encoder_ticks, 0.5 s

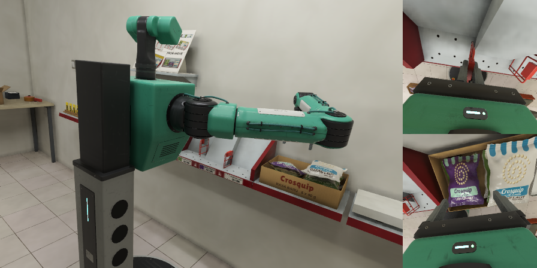R joints 92 64 -84 95 88 -92 31, 611 -428 182, 9 0 -100, 0 -100 0, 110. L joints 84 27 -90 101 84 -88 73, 559 67 75, -1 1 -100, 0 -100 -1, 11. Torso joints 601. Base. Camera -554 -712 496, 78 57 -26, 60 -79 8
3093,2776,1088,3132,3054,997,2400,110,3005,2359,1021,3194,3009,1041,2884,11,601,0,0,2048

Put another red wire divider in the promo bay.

3093,2776,1088,3132,3054,997,2400,110,2980,2354,1009,3180,2983,1062,2878,0,601,0,0,2048
